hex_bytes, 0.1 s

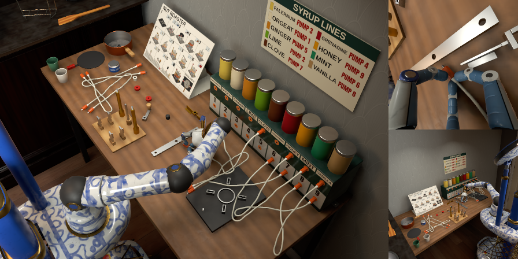R -27 1318 1032, -52 82 24, 74 57 -35, 12, tips 0 -19 132, 11 5 134, -10 5 133. Base. Camera 1324, 0 76 65, 100 0 0

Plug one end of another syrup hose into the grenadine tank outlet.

8017E67DA800800800FFF800800800800800800800800800800800800
